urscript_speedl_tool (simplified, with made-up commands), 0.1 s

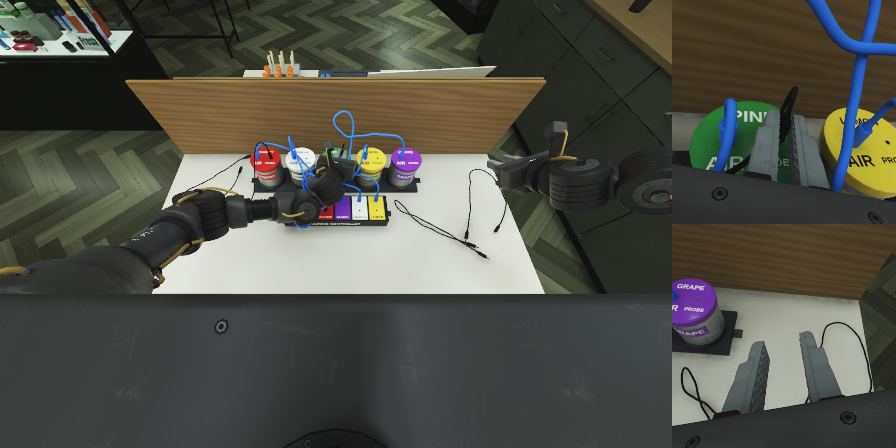R 419 437 404, 0 60 80, 95 -26 19, 28. L 20 554 547, 20 34 92, 98 -1 -22, 9. Base. Head 0 63. Camera 705, 0 89 46, 100 0 0

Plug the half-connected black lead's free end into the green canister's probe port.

right: speedl(in_tool([0.000, 0.000, 0.000, 0.00, 0.00, 0.00]), a=5)
right: rq_move(191)
left: speedl(in_tool([-0.022, 0.000, 0.007, 0.00, 0.00, 0.00]), a=5)
left: rq_move(254)
set_base([0.000, 0.000, 0.00])
set_head([0.00, 0.00])
